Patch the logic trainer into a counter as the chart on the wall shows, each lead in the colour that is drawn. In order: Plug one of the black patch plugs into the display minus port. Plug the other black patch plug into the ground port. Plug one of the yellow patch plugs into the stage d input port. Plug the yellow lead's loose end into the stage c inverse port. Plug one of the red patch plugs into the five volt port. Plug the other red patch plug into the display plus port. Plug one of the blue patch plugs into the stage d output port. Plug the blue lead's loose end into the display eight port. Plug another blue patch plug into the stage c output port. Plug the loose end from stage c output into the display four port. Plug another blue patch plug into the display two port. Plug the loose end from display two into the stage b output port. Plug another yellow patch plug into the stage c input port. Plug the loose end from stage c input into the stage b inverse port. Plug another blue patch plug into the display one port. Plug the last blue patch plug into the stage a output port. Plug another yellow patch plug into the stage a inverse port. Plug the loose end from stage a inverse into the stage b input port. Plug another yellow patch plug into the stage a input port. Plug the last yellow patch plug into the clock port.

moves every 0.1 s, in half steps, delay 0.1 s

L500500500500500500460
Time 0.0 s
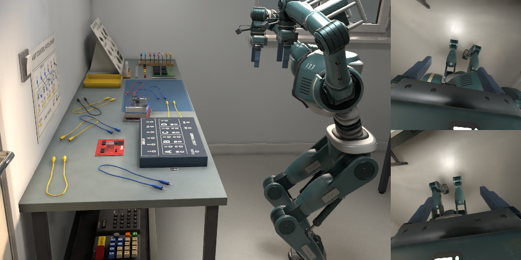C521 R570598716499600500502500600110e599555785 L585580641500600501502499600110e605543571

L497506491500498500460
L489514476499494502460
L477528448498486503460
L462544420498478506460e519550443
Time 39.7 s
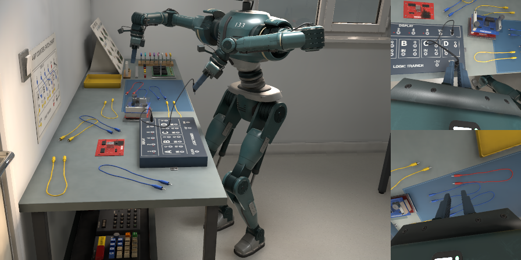C521 R424613778484599500495499600026e467563845 L503610652441580508513500599009e605552623

L501518498501500506500
L499538497501500513500
L501572496502500518500
L499598494503500521500
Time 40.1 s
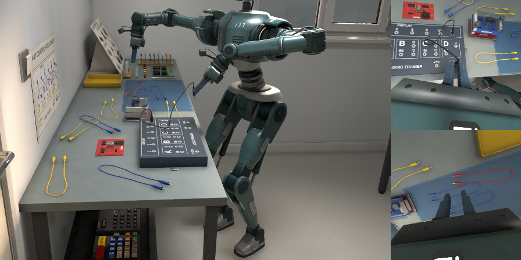C521 R424613778484599500495499600026e467563845 L503618651435575508513500599009e607557623

L492602497502500516500
L483586501
L473550504
L473522504
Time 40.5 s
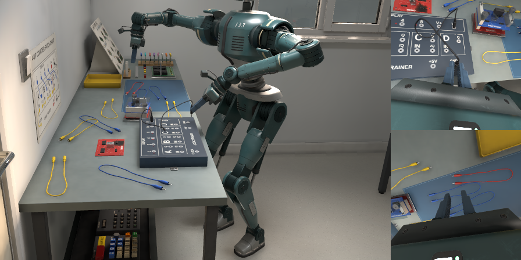C521 R424613778484599500495499600026e467563845 L500635651430571509513500599009e603566622

L484504502
hold
hold
L500500500
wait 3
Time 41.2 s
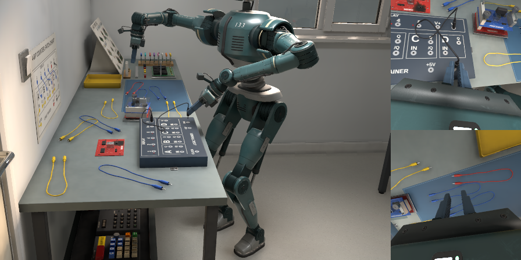C521 R424613778484599500495499600026e467563845 L498636652430571509513500599009e600567621

L500508500
L499514502
L499518502
L500516500
L500516500
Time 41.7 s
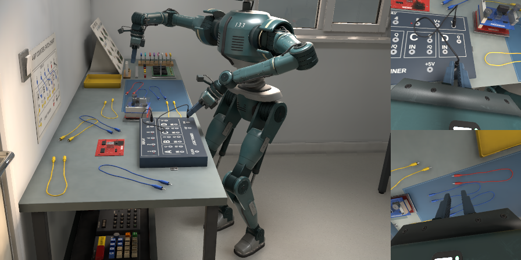C521 R424613778484599500495499600026e467563845 L497639652430571509513500599009e599569621

L500512500
L500508500
hold
hold
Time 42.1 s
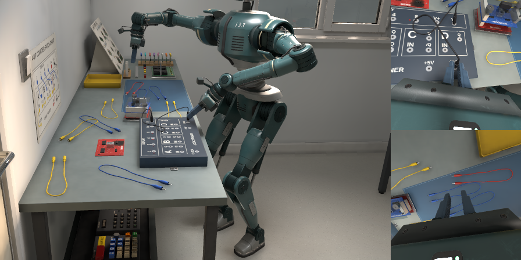C521 R424613778484599500495499600026e467563845 L498641652430571509513500599009e599570621

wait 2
L500506500
L500510500
L501514498
L501514498
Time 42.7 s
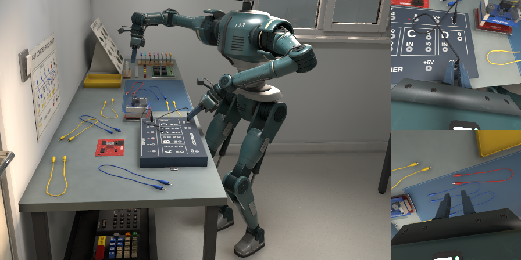C521 R424613778484599500495499600026e467563845 L498642652430570509513500599009e599570621

L501516498
L501520498501500498500
L503524499
L503524499
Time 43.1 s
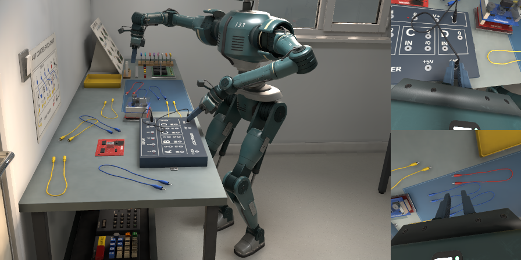C521 R424613778484599500495499600026e467563845 L498643652429569510514500599009e600572621

L503526499
L503530499
L498502499500500500500
L498502499501500496500
